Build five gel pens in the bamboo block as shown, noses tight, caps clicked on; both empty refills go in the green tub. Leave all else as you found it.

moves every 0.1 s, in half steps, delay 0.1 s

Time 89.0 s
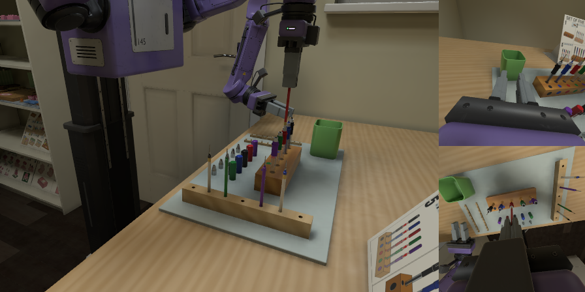C522 R541525409500600500456500410005e468450373 L558555463574521436435500424023e533462506

R500540500
R500560500e510528493
R500572500e513536492
R499578502e515538493
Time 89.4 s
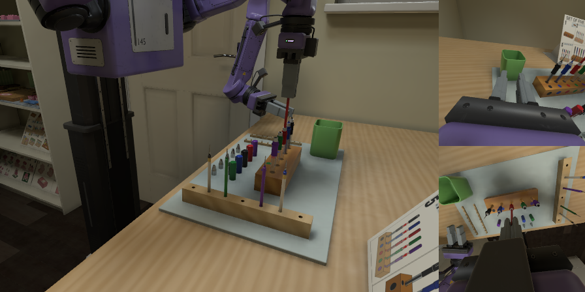C522 R541532409500600499456500410005e469452373 L558555463574521436435500424023e533462506

R497578500e515534496
R497568500e514530498
R498554499501500498511
R501532498
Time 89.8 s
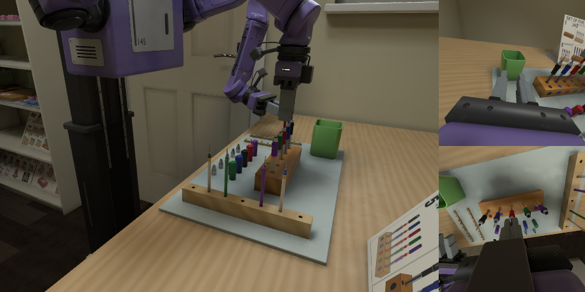C522 R540546409500600499456499410005e472459372 L558555463574521436435500424023e533461506

hold
R500502500
hold
hold
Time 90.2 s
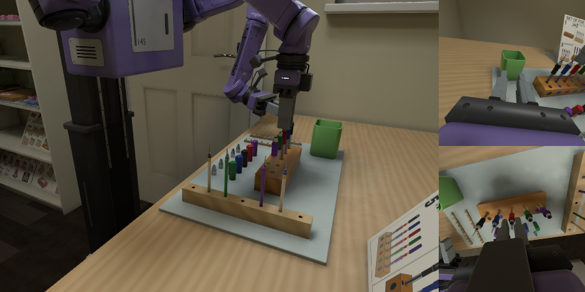C522 R541548409501600500456500410016e473461372 L558555463574521436435500424023e533462506

hold
hold
R500478500
R498456496
R484436481
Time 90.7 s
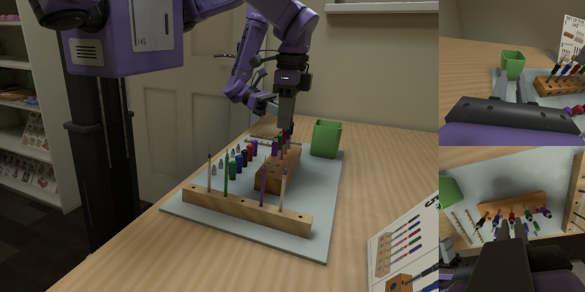C522 R540548409501600500456500410016e472460372 L558555463574521436435500424023e533462506

R465438460499500502503e453466466
R440458433e433476442
R422484413e418488429
R412502400e407498424
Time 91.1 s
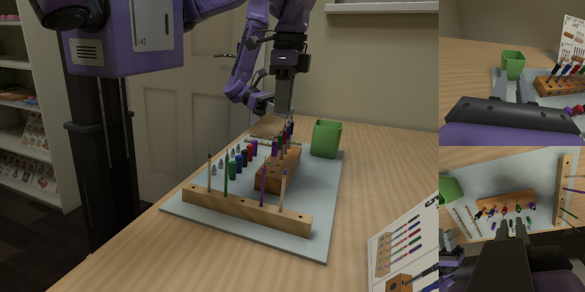C522 R536537404501600500456500410019e465454367 L558555463574521436435500424023e533462506

R410508399e399504428
R410508399e396512433
R410510399e394522439
R413512401
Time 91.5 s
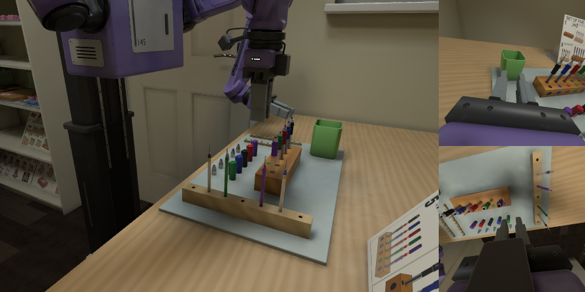C522 R520538386501600500456500410019e448455354 L558555463574521436435500424023e533462506

R419516410
R444528438
R470538466
R490532490
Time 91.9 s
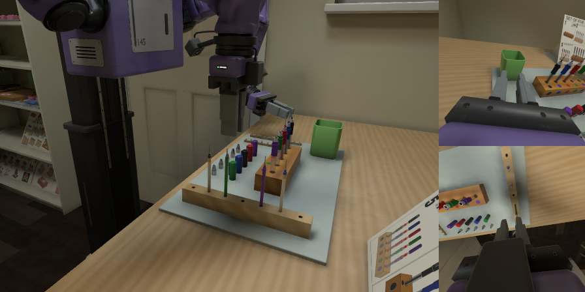C522 R506540370501600500456501410019e430459346 L557555463574521436435500424023e533462506

hold
R500504500
hold
hold
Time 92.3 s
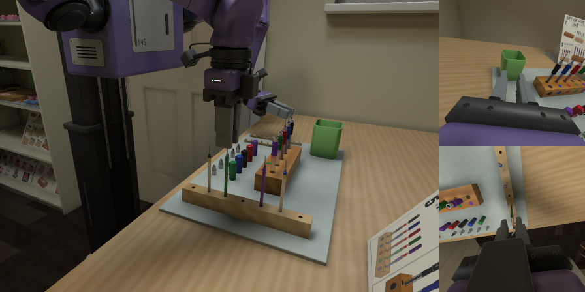C522 R505544369500600500456500410019e430461345 L558555463574521436435500424023e533462506

R502512501
R502524501
R502538501
R500544500e511520495
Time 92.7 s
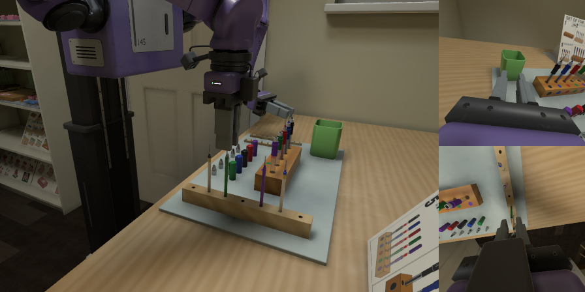C522 R505546369500600500456500410019e431461345 L558555463574521436435500424023e533462506

R500542500
R500534500
hold
R500508500
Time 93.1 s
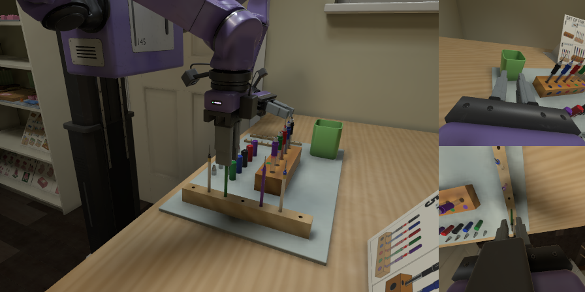C522 R506554369500600500456500410019e433464345 L558555463574521436435500424023e533462506

hold
R500500500500500500481
hold
hold
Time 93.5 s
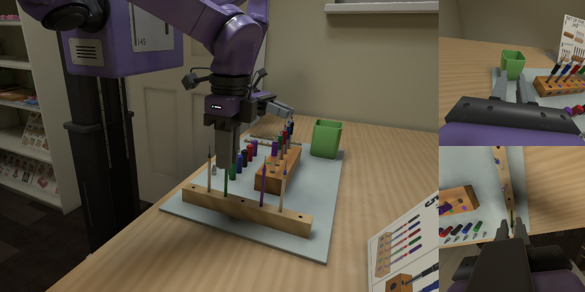C522 R506555369500600500456500410007e433464345 L558555463574521436435500424023e533462506

hold
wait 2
R499478502
R499456502
R504420505
